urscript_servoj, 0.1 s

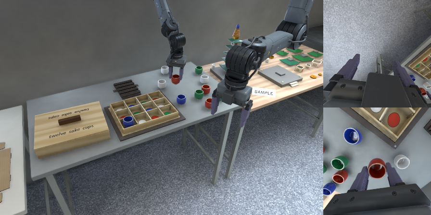R joints -20 50 -56 105 -10 -52 -124, 83 -245 111, 0 0 -100, 34 -94 0, 49. L joints -3 1 -8 101 7 -98 1, 414 206 267, 0 0 -100, 0 -100 0, 94. Torso joints 752. Base. Camera 1028 412 770, -62 -50 -61, -62 78 0
servoj([-0.3538, 0.8654, -0.9787, 1.8263, -0.1745, -0.9069, -2.1557]) # right
rq_move(122) # right
servoj([-0.0451, 0.0233, -0.1426, 1.7638, 0.1188, -1.7168, 0.0259]) # left
rq_move(0) # left
set_torso([0.752])
set_base([0.000, 0.000, 0.0000])

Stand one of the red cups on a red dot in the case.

servoj([-0.3124, 0.8349, -0.8384, 1.8102, -0.4079, -0.9188, -2.0712]) # right
rq_move(148) # right
servoj([-0.0458, 0.0236, -0.1430, 1.7610, 0.1188, -1.7135, 0.0263]) # left
set_torso([0.754])
